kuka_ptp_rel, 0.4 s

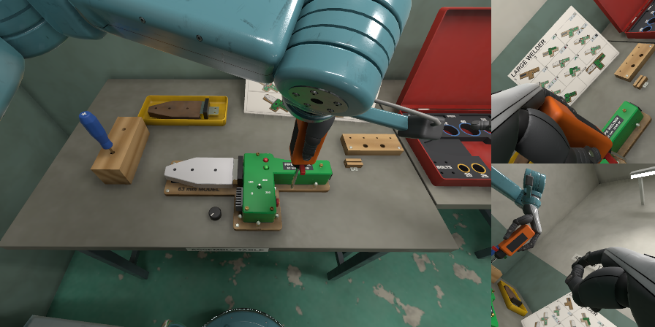R joints -10 83 7 90 2 65 73, 462 -371 975, 37 72 -58, 26 52 81, 0, tips 33 78 95, 29 110 121, 6 40 65. L joints 120 5 -91 112 71 -91 101, 433 -63 998, 1 1 -100, -99 11 0, 34, tips 24 -21 124, 23 -72 125, 5 -69 125. Torso joints 222. Base. Head 6 53. Camera 178 7 1266, 59 6 -80, 10 -100 0

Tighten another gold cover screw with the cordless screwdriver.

R: PTP_REL {A1 -0.85, A2 -0.17, A3 1.08, A4 0.17, A5 -0.25, A6 -0.04, A7 0.21}
L: PTP_REL {A1 -4.22, A2 -6.38, A3 0.10, A4 -23.19, A5 -0.49, A6 16.31, A7 -31.78}
L: GRIP(19.6)
